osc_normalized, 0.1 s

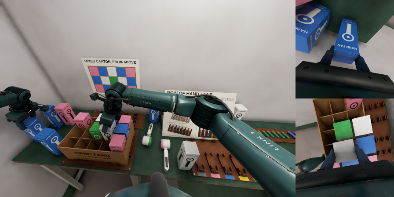R 407 227 199, 4 40 -91, 100 0 4, 55. L 422 706 142, -5 40 -91, -99 -13 0, 55. Base. Head 5 36. Camera 117 8 578, 80 7 -59, 9 -100 0

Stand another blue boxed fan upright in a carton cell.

[0.006, 0.001, -0.035, 0.000, 0.000, 0.000, 0.07, 0.000, 0.000, 0.000, 0.000, 0.000, 0.000, 0.05, 0.000, 0.000, 0.000, 0.000, 0.000]
